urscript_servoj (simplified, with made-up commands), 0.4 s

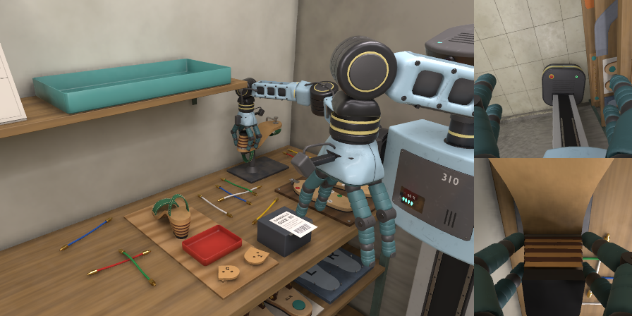R joints 59 115 -73 54 -73 88 19, 129 -773 136, 0 0 -100, -21 98 0, 55, tips 19 -35 131, 19 36 131, -19 34 131, -19 -34 131. L joints 142 10 -128 57 -35 101 -56, 503 108 375, 0 0 -100, 0 -100 0, 112, tips 19 66 131, 19 -66 131, -19 -66 131, -19 66 131. Torso joints 619. Base. Camera 859 436 675, -46 -80 -39, -87 50 0
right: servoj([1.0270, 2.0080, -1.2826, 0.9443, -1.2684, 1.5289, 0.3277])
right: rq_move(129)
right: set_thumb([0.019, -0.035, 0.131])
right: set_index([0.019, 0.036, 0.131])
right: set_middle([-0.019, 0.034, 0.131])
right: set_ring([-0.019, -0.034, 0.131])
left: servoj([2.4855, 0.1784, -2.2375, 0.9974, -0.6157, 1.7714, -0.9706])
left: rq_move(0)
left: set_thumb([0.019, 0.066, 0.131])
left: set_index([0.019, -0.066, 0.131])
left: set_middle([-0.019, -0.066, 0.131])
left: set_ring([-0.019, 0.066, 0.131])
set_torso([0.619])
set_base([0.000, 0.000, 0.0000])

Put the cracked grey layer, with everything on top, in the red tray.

right: servoj([1.0274, 2.0092, -1.2828, 0.9463, -1.2683, 1.5289, 0.3286])
right: rq_move(169)
right: set_thumb([0.019, -0.024, 0.129])
right: set_index([0.019, 0.020, 0.128])
right: set_middle([-0.019, 0.018, 0.128])
right: set_ring([-0.019, -0.018, 0.128])
left: servoj([2.4859, 0.1793, -2.2376, 0.9982, -0.6158, 1.7712, -0.9706])
